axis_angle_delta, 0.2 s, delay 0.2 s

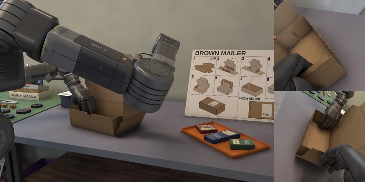R 441 -207 131, 0 0 -100, 10 99 0, 49, tips 15 15 124, 21 79 125, 4 79 125, -12 80 121, -27 82 109. L 436 128 24, 0 0 -100, -1 100 0, 3, tips 14 -40 123, 18 -58 124, 3 -58 122, -12 -57 120, -27 -58 109. Base. Camera -356 -944 427, 71 67 -22, 68 -73 -4

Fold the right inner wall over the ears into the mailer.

right position: 0.1 5.2 0.8; rotation: -0.33 0.00 0.94 5.6; gripper: 5.0; thumb: 0.0 0.0 0.0; index: 0.0 0.0 0.0; middle: 0.0 0.0 -0.1; ring: 0.0 0.0 0.0; little: 0.0 0.0 0.0
left position: 0.0 0.0 0.0; rotation: -0.84 -0.55 -0.01 0.2; gripper: 0.0; thumb: 0.2 -2.4 -1.1; index: 0.2 2.0 -1.0; middle: 0.1 1.2 -0.8; ring: 0.1 0.1 0.0; little: -0.1 -0.1 0.0
base: 0.0 0.0 0.0
